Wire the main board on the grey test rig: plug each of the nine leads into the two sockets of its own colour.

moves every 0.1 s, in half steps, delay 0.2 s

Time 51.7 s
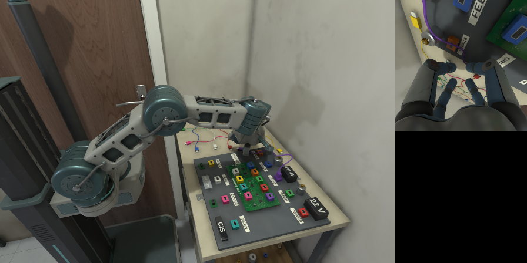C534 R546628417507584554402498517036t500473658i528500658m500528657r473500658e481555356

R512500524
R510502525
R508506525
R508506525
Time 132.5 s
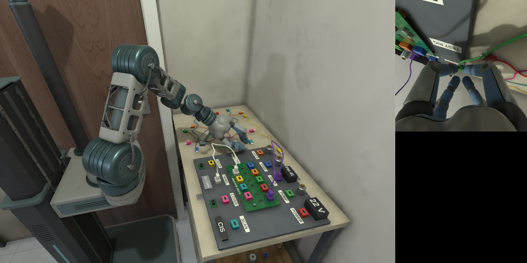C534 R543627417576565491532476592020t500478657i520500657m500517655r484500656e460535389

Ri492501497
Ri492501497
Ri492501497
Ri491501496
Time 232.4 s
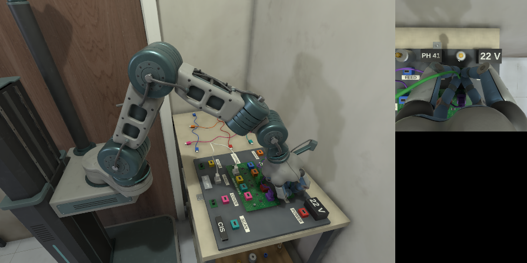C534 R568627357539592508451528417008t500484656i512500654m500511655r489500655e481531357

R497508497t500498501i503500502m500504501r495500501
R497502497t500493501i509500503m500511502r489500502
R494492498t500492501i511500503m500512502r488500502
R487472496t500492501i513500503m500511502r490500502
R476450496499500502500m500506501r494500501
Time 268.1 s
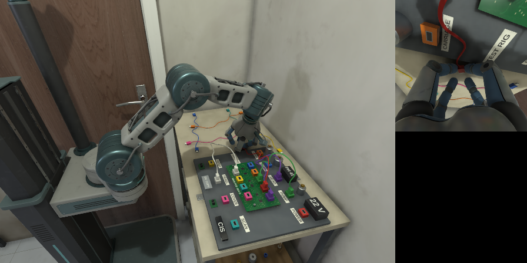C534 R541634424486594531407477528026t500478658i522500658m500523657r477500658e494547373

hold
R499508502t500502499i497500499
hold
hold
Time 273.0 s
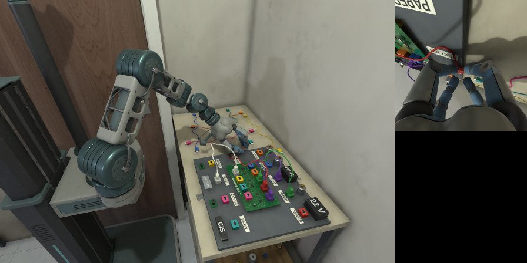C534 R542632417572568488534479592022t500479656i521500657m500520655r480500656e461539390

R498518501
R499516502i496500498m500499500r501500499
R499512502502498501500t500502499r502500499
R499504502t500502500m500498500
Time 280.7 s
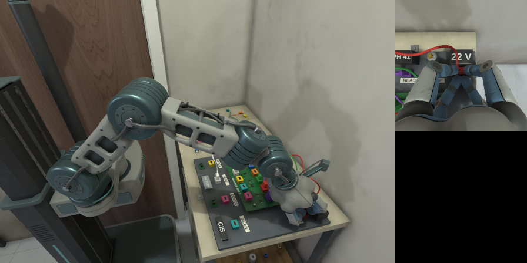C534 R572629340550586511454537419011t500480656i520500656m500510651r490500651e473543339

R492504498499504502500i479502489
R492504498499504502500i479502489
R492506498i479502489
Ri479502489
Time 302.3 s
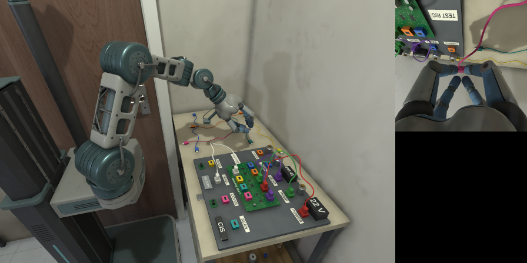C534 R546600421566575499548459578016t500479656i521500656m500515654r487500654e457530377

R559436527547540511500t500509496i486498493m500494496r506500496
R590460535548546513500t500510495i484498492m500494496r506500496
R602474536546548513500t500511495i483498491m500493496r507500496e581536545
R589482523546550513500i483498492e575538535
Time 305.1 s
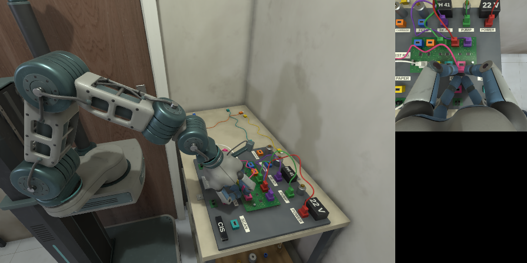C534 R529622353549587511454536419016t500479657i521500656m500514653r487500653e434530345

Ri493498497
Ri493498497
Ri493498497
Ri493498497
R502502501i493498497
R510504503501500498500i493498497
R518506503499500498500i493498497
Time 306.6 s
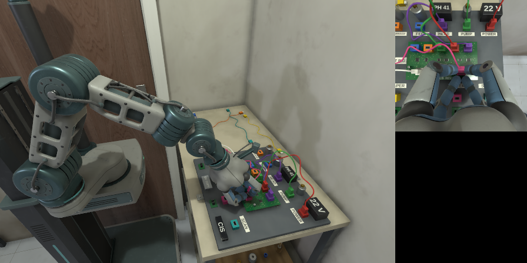C534 R533625354549586510454536418016t500479657i521500657m500515654r486500654e439532346

R500506500i493498497
R500506500i493498497
Ri493498497
Rt500505498i492498496m500499500r501500500
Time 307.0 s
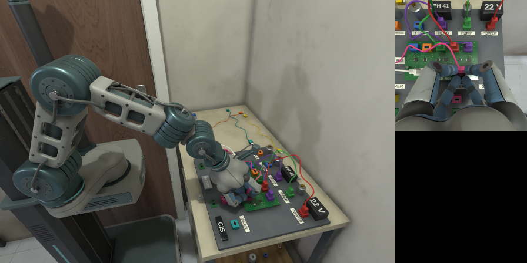C534 R533626354550586510454536418016t500479657i521500657m500515654r486500654e440532346

Rt500506497i489497495m500497499r503500499
Rt500507497i488498494m500495498r505500498
Rt500508496i486498493m500494497r506500497
R498504499t500510496i483498492m500493496r507500496
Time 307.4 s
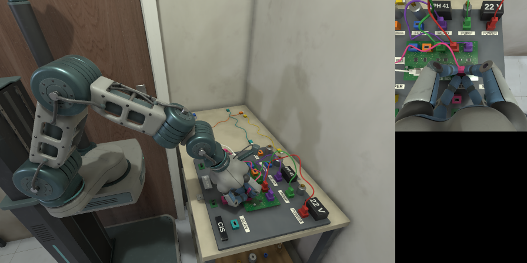C534 R533626354550586510455536418014t500480656i520500656m500512653r489500653e440532346

R498506499t500511495i483498491m500493496r507500496
Ri483498491
R498506501i483498491
Ri483498491
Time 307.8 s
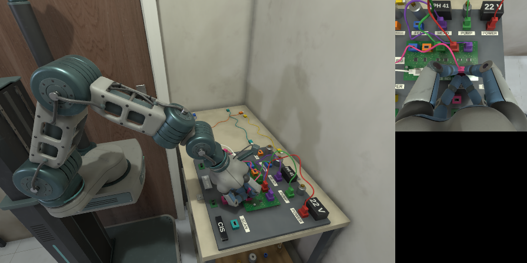C534 R533627354550586510455536418012t500480656i520500656m500511652r490500652e440532346

Ri483498491
R498506499i483497491
Rt500512494i481498490m500492495r508500495
Ri480498489m500491494r509500494
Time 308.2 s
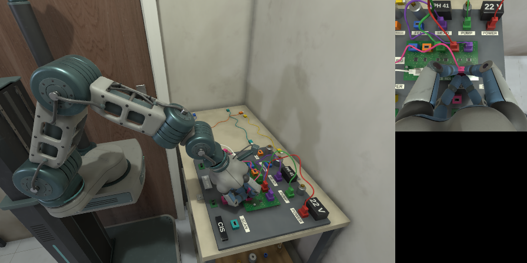C534 R533627354550586510455536418012t500480656i520500656m500511652r491500652e439532346

R496504501500502500500t500513494i479498489m500490494
R494504500i479498489
R494504500499502502500i479498489
R494506498i479497489
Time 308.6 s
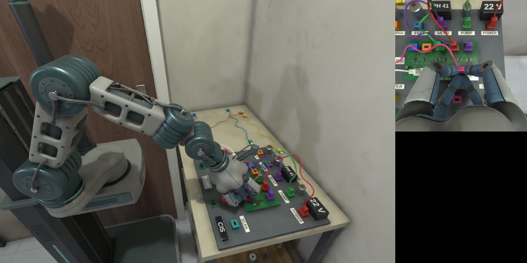C534 R533627354551586510454536419011t500480656i520500656m500510651r491500651e439532346

Ri479497489
Ri479497489
R496506499i479497489
Ri479497489
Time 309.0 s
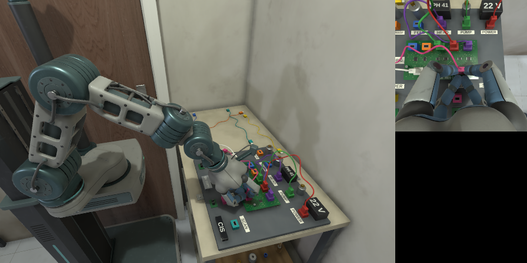C534 R533627354551586509454536419011t500480656i520500656m500510651r491500651e439532346

Ri479497489
Ri479497489
Ri479497489
Ri479497489
R496508499i479497489
R495508496499498502500i479497489
R495508496499496502500i479497489
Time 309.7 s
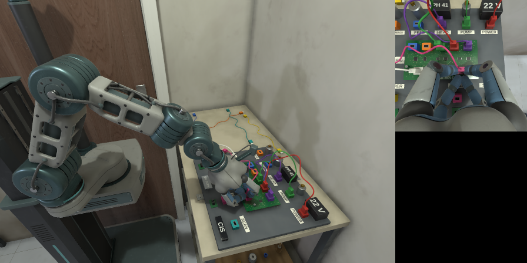C534 R533627354551586509454536419011t500480656i520500656m500510651r491500651e439532346

R494508498499492502500i479497489
Ri479497489
R495510503499502502500i479497489
R495510503499510502500i479497489
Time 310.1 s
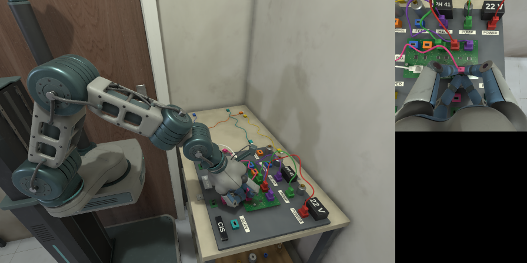C534 R532627354551585511457536417011t500480656i520500656m500510651r491500651e438532345

R496510501499512504500i479497489
Ri479497489
R496510499501498504500i479497489
R496510499501494502500i479497489
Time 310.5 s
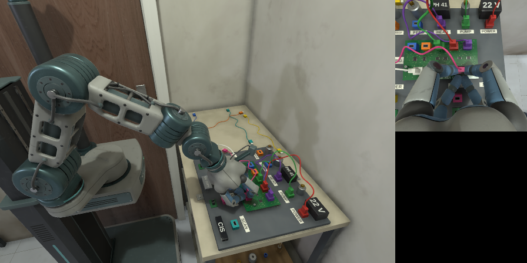C534 R532627354551585508453536420011t500480656i520500656m500510651r491500651e438532347

Ri479497489
R496510499i479497489
Ri479497489
Ri479497489
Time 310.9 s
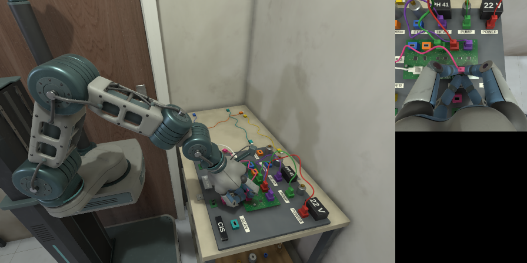C534 R532627354551585510455537419011t500480656i520500656m500510651r491500651e438532346

R496510499499498504500i479497489
R495510496499496504500i479497489
R495510495499492504500i479497489
R495510495499484504500i479497489
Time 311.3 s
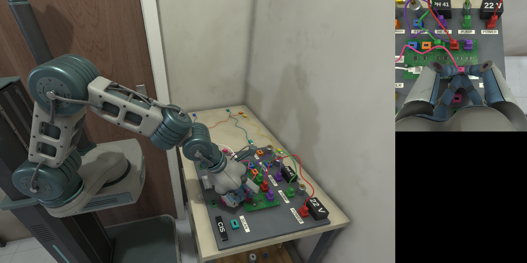C534 R532627354551585510456536418011t500480656i520500656m500510651r491500651e439532346

R497510497499478502500i479497489
R496510501501494502500i479497489
R495510505501516504500i480497489
R494510507499528504500i480497489
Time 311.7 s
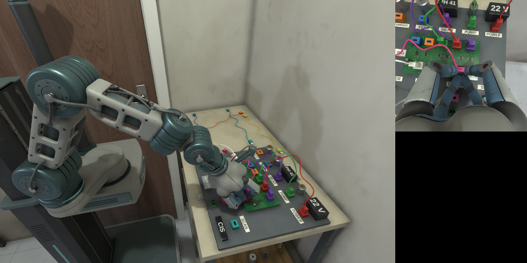C534 R532627353550585515464537414011t500480656i519500656m500510651r491500651e439532344

R495510503499528504500i480497489
R496510499499506504500i480497489
R497510497499486504500i479497489
R497510497499484502500i479497489
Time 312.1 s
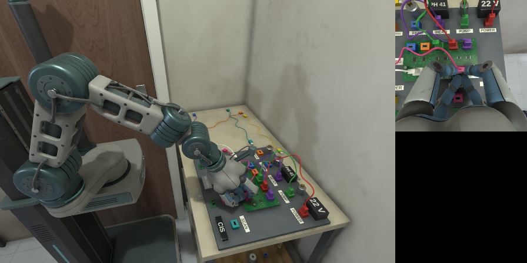C534 R532627354551585508452536420011t500480656i520500656m500510651r491500651e439532346

Ri479497489
R496508499i480497489
Ri479497489
Ri479497489
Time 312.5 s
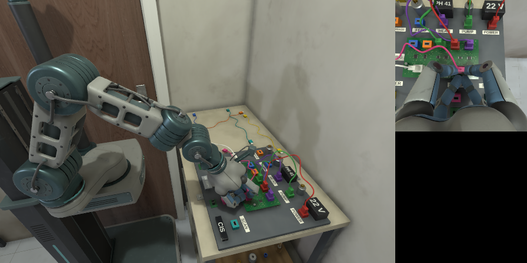C534 R532627354551585511457536417011t500480656i520500656m500510651r491500651e439532345

R496510499t499517490i474497484m500485490r515500490
R498512499t499518490i472497483m500484489r516500489
R498514499t499518490i472497483
R496516499i472497482m500484489
R496518499i472497483
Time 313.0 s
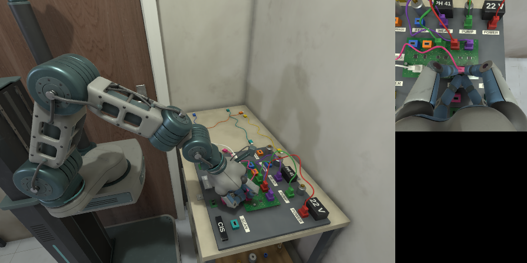C534 R532627354551585511458536417010t500481656i519500656m500510651r492500651e439532345

R496520499i472497483
Ri472497483
Rt499518491i472497483
R496514499i472497483
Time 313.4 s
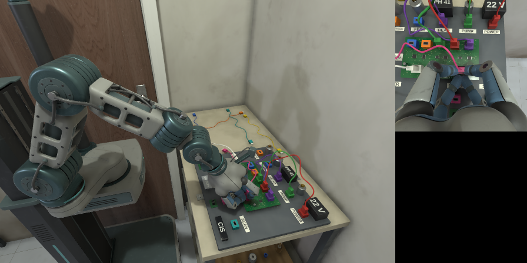C534 R532628354551585511458537417010t500481656i519500656m500510651r492500651e439532345

Ri472497483
Ri472497483
Rt499517491i473497484m500485490r515500490
R496508501501506504500i474497485m500486491r514500491e501504504
R497502503501514504500t499516492i475497486m500487492r513500492e497504512
R497500503499512504500t499515492i475497486
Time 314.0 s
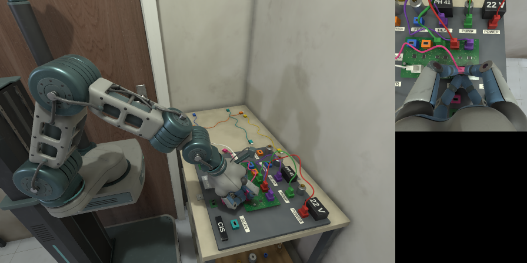C534 R532628354551585510455537419010t500481656i519500656m500510651r492500651e439532345

R498498501i475497485r512500492
R499496498499492502500t499514493i475497486m500488493
R499494496499480502500t499514493i475497486
R499494496500480500500t499514493i476497486r511500493
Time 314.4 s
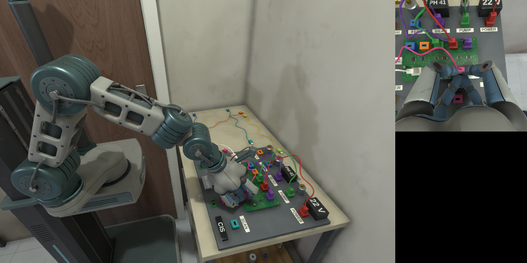C534 R532628354550586509453536419010t500481656i520500656m500510651r492500651e439532346

R499496498500488500500i476497486
R498496501500500500500i476497487
R498496501500508500500i477497487
R498496501500508500500i477497487
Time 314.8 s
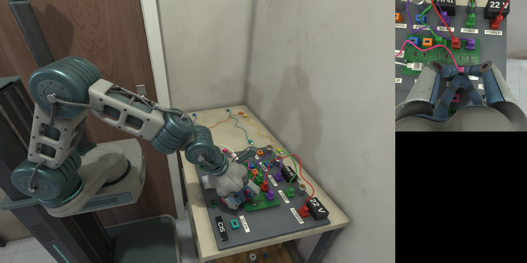C534 R532628354549586513460535416011t500480656i519500656m500510651r492500651e440533345

Ri476497486
Ri476497486
Ri476497486
Ri476497486
R498500501501502498500i476497486
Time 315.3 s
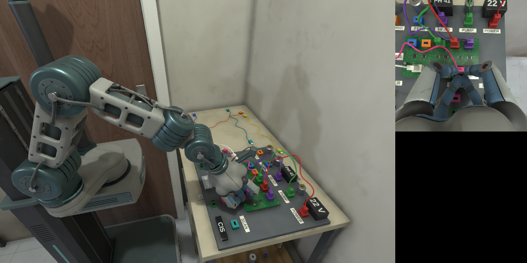C534 R532628354549586511457535417011t500481656i519500656m500510651r492500651e439532345

R499506502500504500500i476497486
R498512501500506500500t499514493i476497486
R498516501t499514493i476497486
R498516501499504502500t499514493i476497486
R498516501499502504500t499514493i476497486
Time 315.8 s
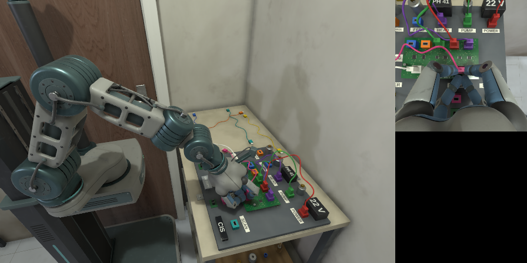C534 R532628354551585510455536418010t500481656i519500656m500510651r492500651e439532346

R498512501t499514493i476497486
R498506501t499514493i476497486
R500504500501498504500t500507497i487498494m500494497r506500497
R500504500t500501500i499500500m500499500r500500501
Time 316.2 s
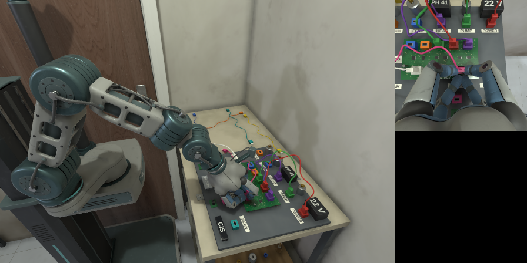C534 R532628354551585509454536419010t500481656i519500656m500510651r492500651e439532346

R499504502499500502500t500498500i502500500m500502500r498500500
R499504502t500498500i502500500
R500504500m500501499r499500499
hold
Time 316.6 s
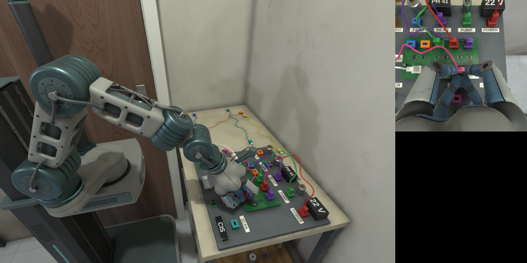C534 R532628354550586509454536419015t500479656i522500657m500513653r489500652e439532346

R498490499
R490472497t500500499
R482458497i499500499
R474450495499498502500
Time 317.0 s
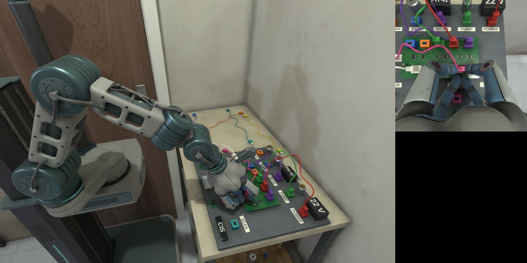C534 R532627354550586509454535419017t500478656i523500657m500513652r488500652e438531346

R480440499492486508500t500499501i501500500m500505502r494500502
R495426505480468519500t500498502i502500501m500508504r490500504
R508420515472446527500i503500501m500509504r489500504
R517422521467428528500t500498501m500508504r491500504
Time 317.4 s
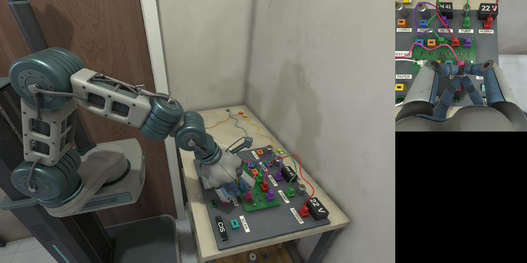C534 R527614353544589509462527412021t500477656i523500656m500517653r484500653e432527346

R517438530465416521500e556508509
R515466537468410512500e544512514
R513486543471406507500m500502501r498500501
R514492545474406503500
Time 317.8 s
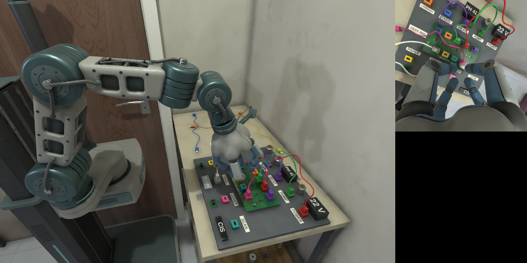C534 R529602358527596506506504400030t500475657i525500657m500524657r476500657e441528347

R516492548475406501500
R516492548475406501500
R515492550477406502500
R516494554478406504500
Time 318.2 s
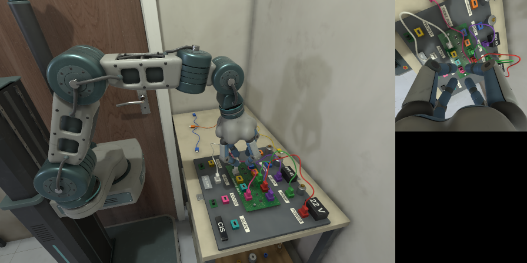C534 R532600368522597504568488428031t500475657i525500657m500525658r475500657e448529351

R514494556479404502500
R513492558481404503500e530508525
R511492557482404503500e536514529
R511494559482404503500
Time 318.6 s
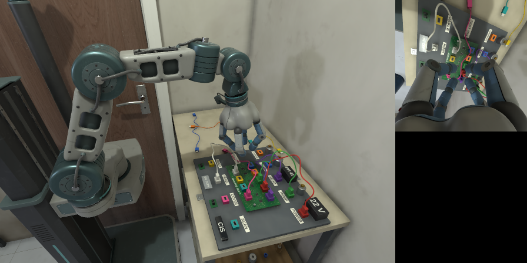C534 R535598379518598503598482491031t500475657i525500657m500525658r475500658e455530356

R506494560482404503500
R506496562484404504500
R504496561486404505500
R502496561487404503500
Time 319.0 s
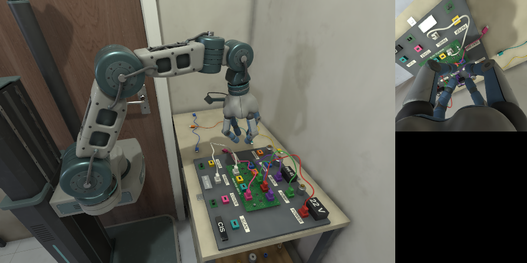C534 R536597391514599502581488558031t500475657i525500657m500525658r475500658e462531363

R498502560489404503500t500498500i502500501m500502500r498500500
R493514554493404504500e521508520
R487528546498404506500i502500500m500502500r498500500e519514507
R481542538502402507500e518516501
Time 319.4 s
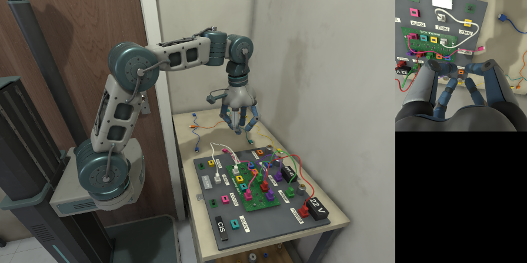C534 R536597404510600501524496597033t500474657i526500657m500526658r474500658e467531368

R478554535506402508500e518516497
R478560533509404507500e523516500
R477564531512404503500e519518499
R476570527514404502500e521524500
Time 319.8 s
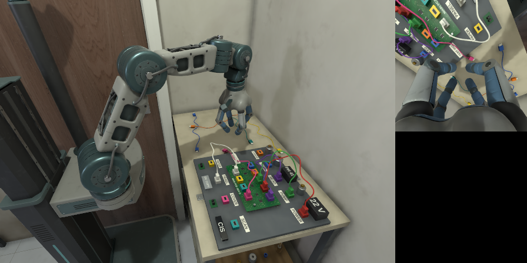C534 R531608413500600508448493585035t500473657i527500657m500527658r473500658e471535369

R475572524516408500500e523528500
R478570521516414500500
R483552516513436499500
R492524508507470498500
